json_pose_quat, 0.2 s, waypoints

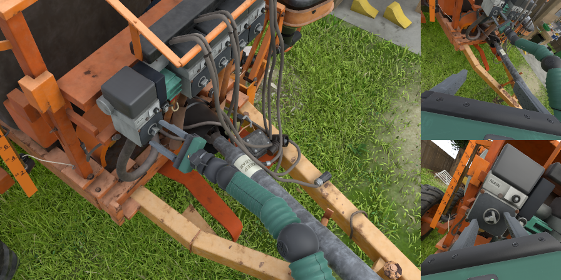R 844 -458 1134, 100 2 0, 1 -73 68, 61. L 410 46 1277, 34 -71 -62, -69 -64 34, 110. Camera 282 37 2201, 33 -45 -83, -80 -61 1
{"right": {"position": [0.844, -0.458, 1.134], "rotation": [0.253, 0.654, 0.265, 0.662], "gripper": 0.061}, "left": {"position": [0.410, 0.046, 1.277], "rotation": [0.308, 0.851, -0.294, 0.308], "gripper": 0.110}}

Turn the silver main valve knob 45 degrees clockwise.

{"right": {"position": [0.772, -0.463, 1.134], "rotation": [0.254, 0.655, 0.265, 0.660], "gripper": 0.110}, "left": {"position": [0.408, 0.046, 1.278], "rotation": [0.308, 0.850, -0.294, 0.309]}}
